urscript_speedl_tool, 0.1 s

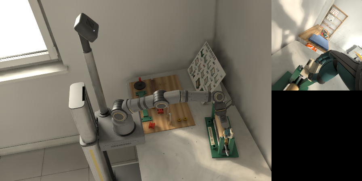R 369 1318 1026, 20 98 -1, -5 0 -100, 31, tips 13 17 104, 18 61 105, 3 62 105. Base. Camera 2283, -8 67 73, 99 12 0

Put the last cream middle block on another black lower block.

speedl(in_tool([-0.004, -0.004, 0.024, 0.00, 0.00, 0.00]), a=5)
rq_move(202)
set_thumb([0.000, 0.000, 0.000])
set_index([0.000, 0.000, 0.000])
set_middle([0.000, 0.000, 0.000])
set_base([0.000, 0.000, 0.00])
